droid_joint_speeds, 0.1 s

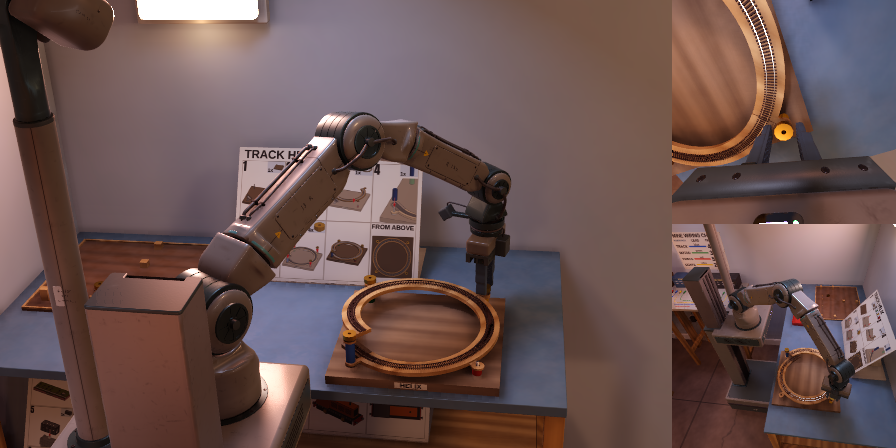R joints 31 56 -15 69 15 57 -123, 560 -403 75, 0 1 -100, 97 -26 -1, 32. Torso joints 593. Base. Camera -1141 -486 1039, 88 20 -44, 20 -98 -5

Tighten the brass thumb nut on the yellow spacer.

[0.00, 0.01, 0.01, -0.01, -0.01, 0.01, -0.02, 0.84, 0.000, 0.000, 0.000, 0.00]
